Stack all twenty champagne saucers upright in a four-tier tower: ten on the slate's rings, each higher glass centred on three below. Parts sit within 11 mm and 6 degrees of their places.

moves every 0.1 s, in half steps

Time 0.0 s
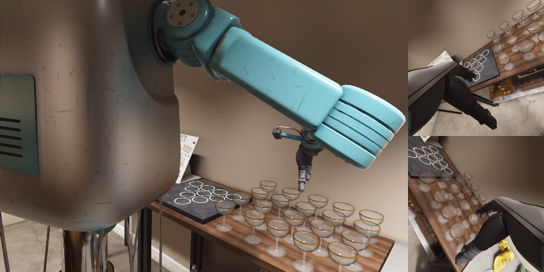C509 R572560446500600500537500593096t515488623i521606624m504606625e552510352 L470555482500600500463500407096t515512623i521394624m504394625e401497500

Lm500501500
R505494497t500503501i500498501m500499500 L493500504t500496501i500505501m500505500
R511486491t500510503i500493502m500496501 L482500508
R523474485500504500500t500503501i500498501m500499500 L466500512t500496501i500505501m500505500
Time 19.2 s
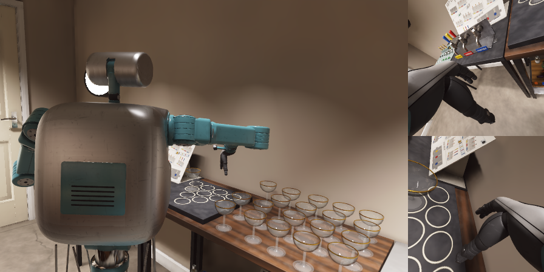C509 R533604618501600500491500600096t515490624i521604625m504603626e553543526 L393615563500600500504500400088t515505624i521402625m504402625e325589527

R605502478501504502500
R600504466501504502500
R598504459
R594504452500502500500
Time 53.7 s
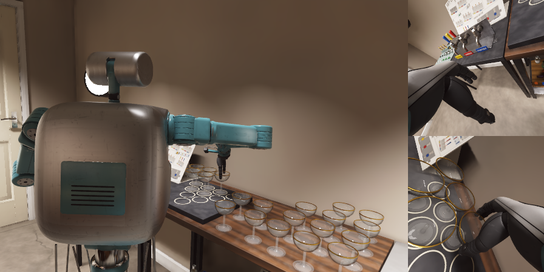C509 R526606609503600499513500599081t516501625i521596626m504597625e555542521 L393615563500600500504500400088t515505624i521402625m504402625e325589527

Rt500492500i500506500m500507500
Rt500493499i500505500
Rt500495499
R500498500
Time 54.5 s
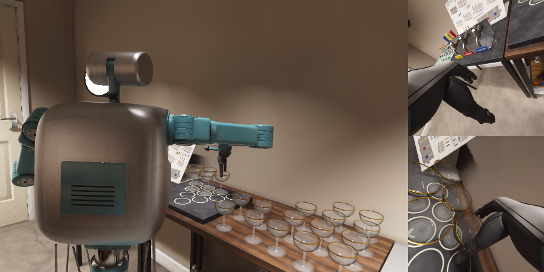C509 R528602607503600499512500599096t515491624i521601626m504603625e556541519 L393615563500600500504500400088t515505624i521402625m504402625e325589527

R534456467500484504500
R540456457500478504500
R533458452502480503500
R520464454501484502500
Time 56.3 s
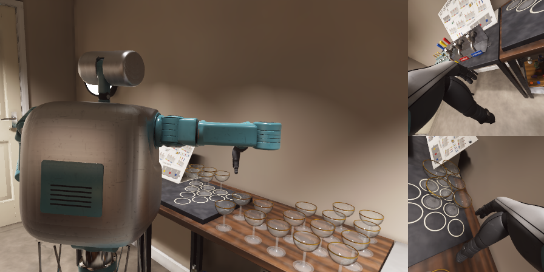C509 R541589574500600500509500600096t515491624i521601626m504603625e550534478 L394615564500600500489500401088t515505624i521402625m504402625e321589539

B496529449
B497521463
B498510481
hold
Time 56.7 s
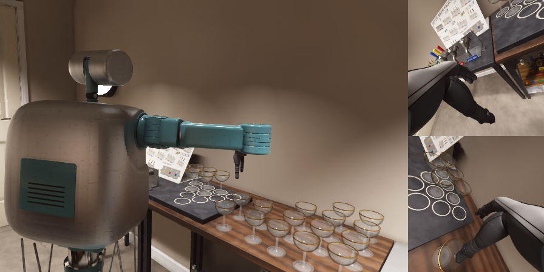C509 R542589558500600500521500598096t515491624i521601626m504603625e540534462 L395615566500600500478500403088t515505624i521402625m504402625e320589549

hold
hold
hold
hold
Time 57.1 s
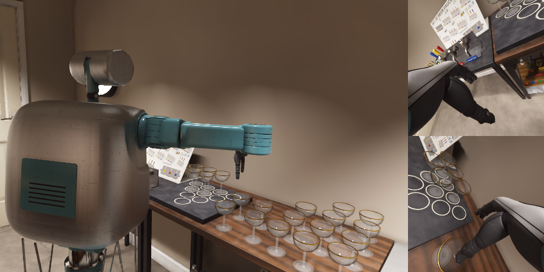C509 R542589558500600500520500598096t515491624i521601626m504603625e540534462 L395615566500600500478500403088t515505624i521402625m504402625e320589548

hold
R502510495
R504520486
R508536477500494500500
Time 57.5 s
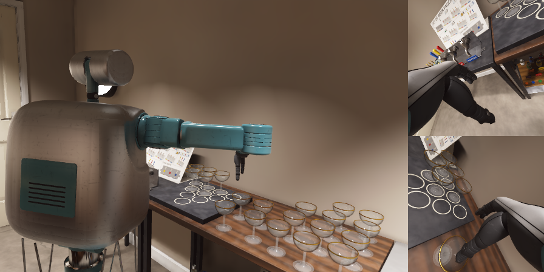C509 R542591557500600500520500598096t515491624i521601626m504603625e540534461 L395615566500600500478500403088t515505624i521402625m504402625e320589548

R511548471500488500500
R512556468500486500500
R510552469500486500500
R507540475500490500500
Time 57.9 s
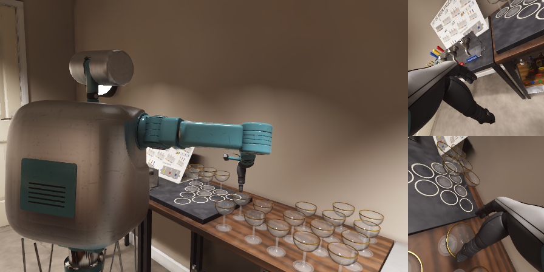C509 R545602551500600500511500599096t515491624i521601626m504603625e539533457 L395615566500600500478500403088t515505624i521402625m504402625e320589548

R505526484
R502512492
hold
hold
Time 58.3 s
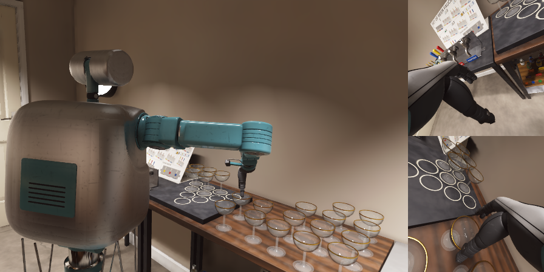C509 R545605548500600500509500600096t515491624i521601626m504603625e539533457 L395615566500600500478500403088t515505624i521402625m504402625e320589548

hold
hold
hold
R499500503
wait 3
R497512499t500502501
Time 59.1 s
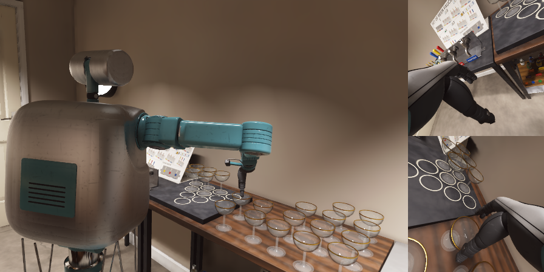C509 R545605549500600500509500600096t515491624i521601626m504603625e539533457 L395615566500600500478500403088t515505624i521402625m504402625e320589548

R496524497t500507502i500499500m500498500
R496530497t500504500i500498500m500495500
R500528500t499504500i500497500m500493500
R500520500t500508499i500495499m500489500
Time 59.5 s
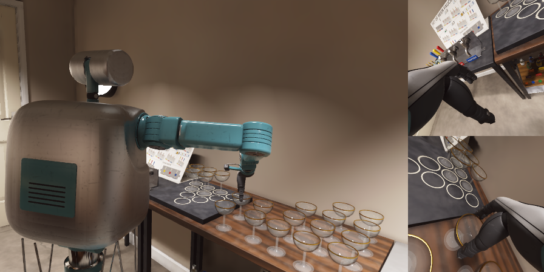C509 R545610548500600500509500600086t515497625i521596627m504599625e539534458 L395615566500600500478500403088t515505624i521402625m504402625e320589548

R500512500t500502500i500507498m500501500
Rt500508502i500501500m500500501
R500502500t500518502i500493502m500497500
Rt501524501i500485503m500493500
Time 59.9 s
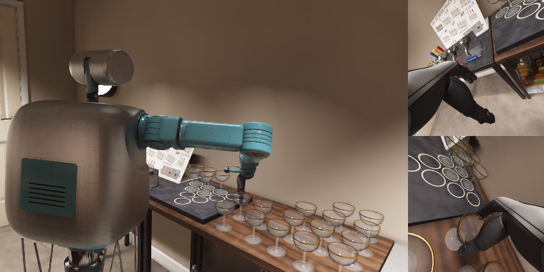C509 R545612548500600500509500600079t515503626i521598627m504596626e539534459 L395615566500600500478500403088t515505624i521402625m504402625e320589548

hold
Rt501521499i499486502m500492499
hold
Rt501521499i499486502
hold
R500492500
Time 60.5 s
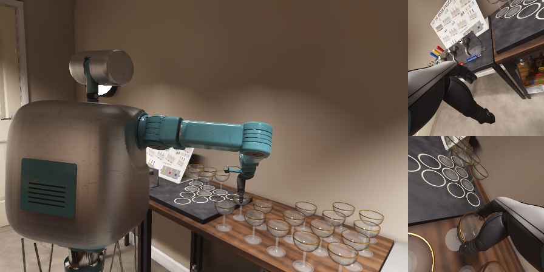C509 R545612548500600500509500600076t516504626i521596627m504595625e539534459 L395615566500600500478500403088t515505624i521402625m504402625e320589548

R498482501
R494468506500498500500
R485456511500494500500
R470452519500488500500
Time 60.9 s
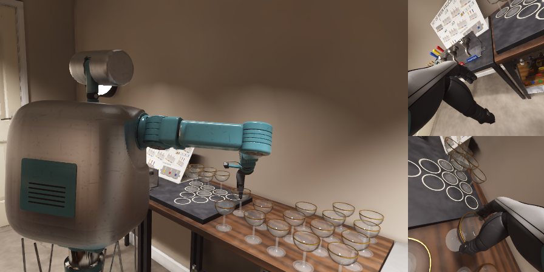C509 R543606549500600500507500600076t516504626i521596627m504594625e539533458 L395615566500600500478500403088t515505624i521402625m504402625e320589548

R453458531500482500500
R435468543500476500500
R419482552500470500500
R412490556501466502500
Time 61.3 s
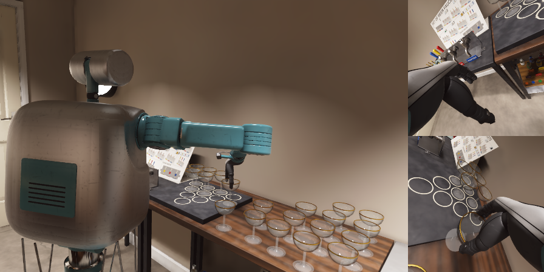C509 R530599558500600500490500600076t516504626i521596627m504594625e540535464 L395615566500600500478500403088t515505624i521402625m504402625e320589548

R414496555501464502500
R416496554500464500500
R416498554500464500500e501518575
R416498554500462500500
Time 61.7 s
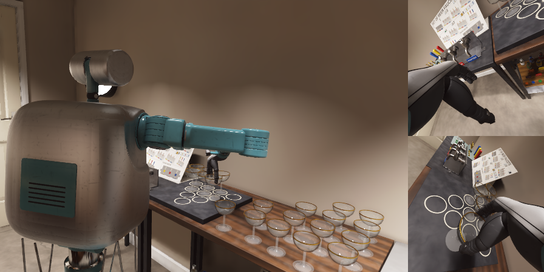C509 R514599568500600500467500595076t516504626i521596627m504594625e541540479 L395615566500600500478500403088t515505624i521402625m504402625e320588548

R414498555500462500500
R412502559501464502500
R413504562501468502500
R423508559502474499500
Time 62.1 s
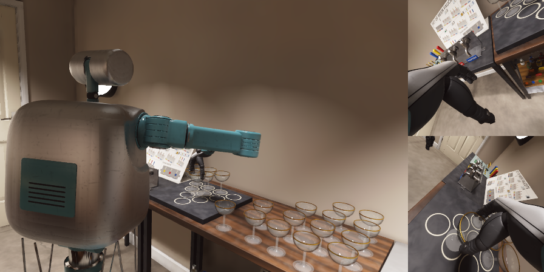C509 R493599582500600500441500581076t516504626i521596627m504594625e538545498 L395615566500600500478500403088t515505624i521402625m504402625e320588548

R437510556502480499500e471512576
R457512545500488500500e475506558
R476512534500494500500
R488508520
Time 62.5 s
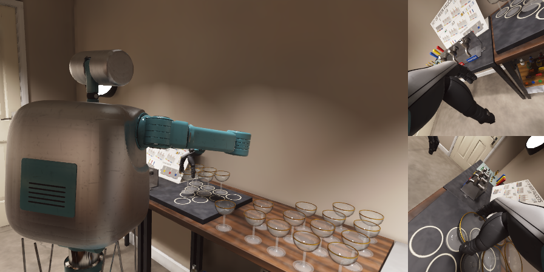C509 R483601591500600499433500574076t516504626i521596627m504594625e532547511 L395615566500600500478500403088t515505624i521402625m504402625e320588548

hold
Ri498488501m501493500
hold
hold
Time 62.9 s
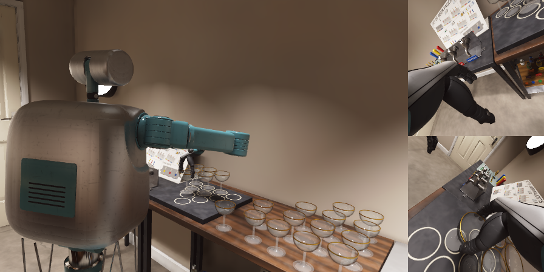C509 R482602593500600500433500574075t516505626i520595627m504595625e532547512 L395615566500600500478500403088t515505624i521402625m504402625e320588548

R500500500
R500502500
R503510505503500501500
R505516509504500500500
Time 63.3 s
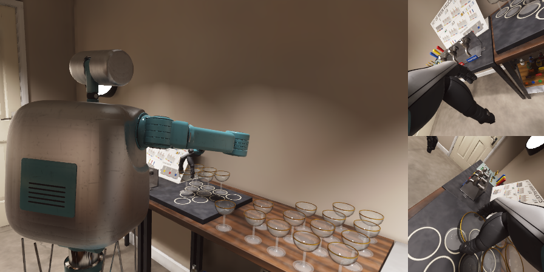C509 R483603593500600501433500574075t516505626i520595627m504595625e531548512 L395615566500600500478500403088t515505624i521402625m504402625e320588548

R503518510504500500500
R502516508t499516500i500492501m501494500
R502512503t500505500i500497500m500498500
Rt500499500i500501500m500501500
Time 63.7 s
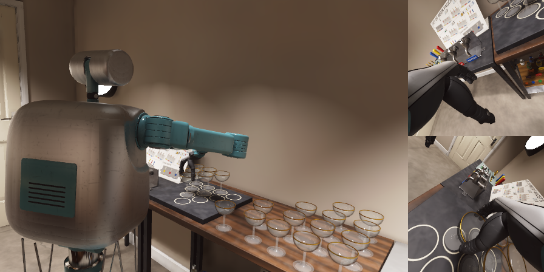C509 R483606595500600502433498574075t516505626i521595627m504595625e531549513 L395615566500600500478500403088t515505624i521402625m504402625e320588548

R500504500t500499500m500501500
Rt500499500i500502500m500502500
Rt500498501i499501500m500503500
Rt500494500i500504499m500507500
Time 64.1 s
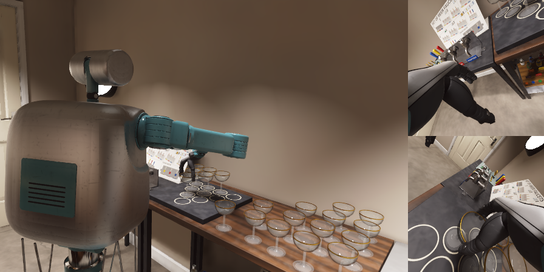C509 R483607595500600503433498574082t516501626i521599626m504597625e531550513 L395615566500600500478500403088t515505624i521402625m504402625e320588548

Rt499490498i500506498
Rt499491498i500507498
R500496500t500494499i500504499
R500486500i501500500
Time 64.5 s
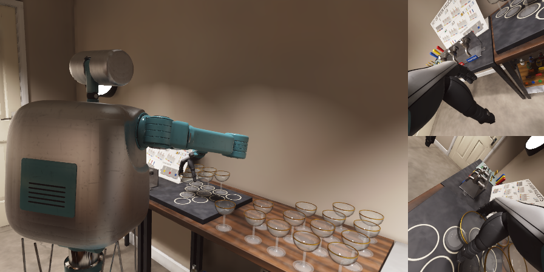C509 R483607595500600502433498574096t515491624i521606624m504603625e531550513 L395615566500600500478500403088t515505624i521402625m504402625e320589548

R500472500i500497501
R500462500500502500500i500498501
R503460498500506500500
R515468487500508500500
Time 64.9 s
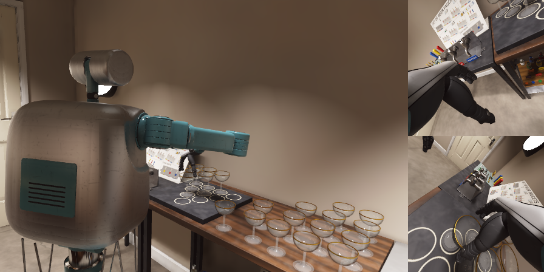C509 R483600594500600503434498575096t516491624i521603625m504603625e532547512 L395615566500600500478500403088t515505624i521402625m504402625e320588548

R532478471500510500500
R551488453498516501500
R564498439498522501500
R573506429498528501500
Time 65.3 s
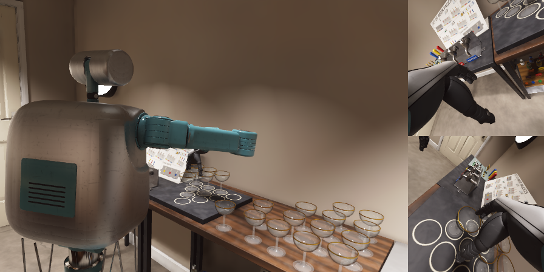C509 R492597587500600502441498581096t516491624i521602625m504603625e537544500 L395615566500600500478500403088t515505624i521402625m504402625e320588548

R575510426498532501500
R573512422498534501500
R569514418497536499500
R563514412497536499500
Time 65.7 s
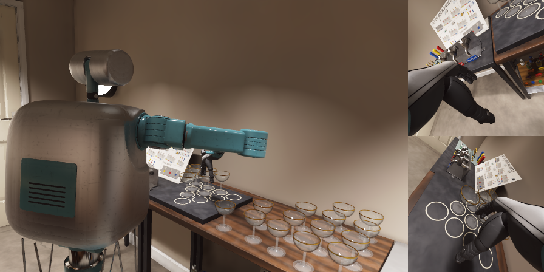C509 R507599571500600501462499593096t516491624i521602625m504603625e541540479 L395615566500600500478500403088t515505624i521402625m504402625e320588548

R555514410498534501500
R545514404498534501500
R534514398498534501500e479468402
R528512395498530501500e469466400
